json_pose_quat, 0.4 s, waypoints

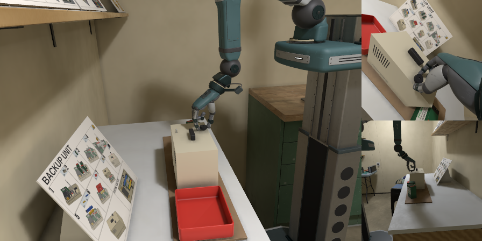R 483 31 185, 0 -3 -100, 100 8 0, 15, tips 13 26 125, 17 69 126, 6 43 73. Camera 785 1007 587, -20 -92 -35, -97 23 -5
{"arm": {"position": [0.483, 0.031, 0.185], "rotation": [0.010, 0.680, 0.733, -0.008], "gripper": 0.015, "thumb": [0.013, 0.026, 0.125], "index": [0.017, 0.069, 0.126], "middle": [0.006, 0.043, 0.073]}}

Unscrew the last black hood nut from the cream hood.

{"arm": {"position": [0.484, 0.032, 0.185], "rotation": [0.012, 0.674, 0.738, -0.008], "gripper": 0.000, "thumb": [0.016, 0.037, 0.123], "index": [0.016, 0.059, 0.124], "middle": [0.006, 0.043, 0.074]}}
